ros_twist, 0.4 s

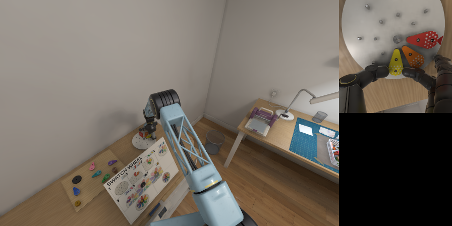R 874 196 825, 8 3 -100, 94 34 9, 28, tips 0 -26 157, 30 99 175, 0 25 160, -30 100 175. Base. Camera 24 187 1757, 77 -15 -63, -19 -98 0

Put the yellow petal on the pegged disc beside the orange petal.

twist: {linear: {x: -0.002, y: 0.001, z: 0.022}, angular: {x: 0.00, y: 0.00, z: 0.00}}
gripper: {position: 0.032}
thumb: {thumb_x: 0.000, thumb_y: -0.016, thumb_z: 0.005}
index: {index_x: 0.000, index_y: 0.000, index_z: 0.000}
middle: {middle_x: 0.000, middle_y: 0.023, middle_z: 0.007}
ring: {ring_x: 0.000, ring_y: 0.000, ring_z: 0.000}
cmd_vel: {linear: {x: 0.000, y: 0.000}, angular: {z: 0.000}}
